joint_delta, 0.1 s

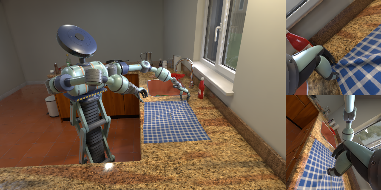R joints 109 -14 -115 96 54 -5 30, 333 321 177, 22 40 -89, -44 86 28, 44, tips 15 18 124, 21 76 125, 4 76 125, -13 77 121. L joints 79 83 -116 52 119 -21 -7, 428 814 27, 4 3 -100, -82 -57 -4, 37, tips 15 -21 125, 21 -73 125, 4 -72 125, -13 -73 122. Torso joints 510. Camera 1242 -621 771, -64 66 -39, 73 68 -3

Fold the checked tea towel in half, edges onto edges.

R500500500500500500500501t500500500i500500500m500500500r500500500 L504502499503494499504501t500500500i500499500m500500500r500500500
